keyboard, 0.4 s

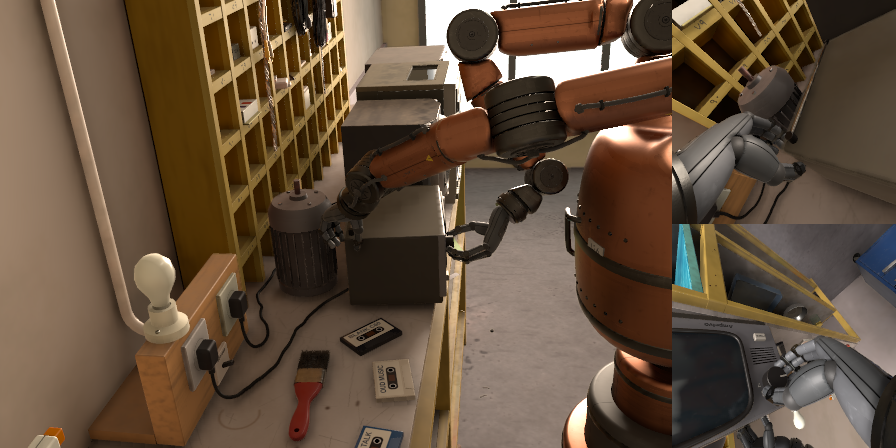R 175 621 1197, -95 19 24, -7 65 -76, 25, tips 13 18 104, 18 56 105, 4 55 105, -11 57 103. L -27 593 1190, 9 98 18, 73 6 -68, 30, tips 12 -18 104, 18 -61 105, 3 -61 106, -10 -61 102. Camera 1558, -4 42 91, 100 9 0

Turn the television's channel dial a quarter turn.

R> a1 k2 x17 thumb 1 15 -8 index 0 -10 -3 middle 0 -7 -2 ring 0 -5 0 L> x1 index 0 -1 1
